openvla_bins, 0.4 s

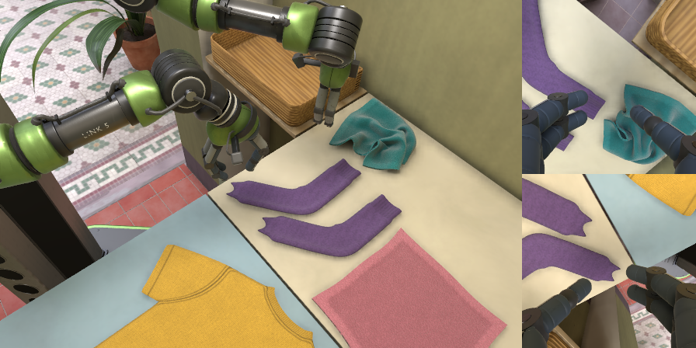R -47 -13 801, 0 61 80, -97 18 -13, 35, tips 0 -27 146, 12 26 146, -12 26 146. L 144 -137 898, -1 62 79, 35 -73 58, 43, tips 0 30 145, 12 -30 147, -12 -30 147. Base. Camera 776, 0 -61 -79

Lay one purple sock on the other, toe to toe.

128 128 128 128 128 128 72 128 128 128 128 128 128 128 128 128 128 128 128 128 128 128 87 128 128 128 128 128 128 128 128 128 166 196 82
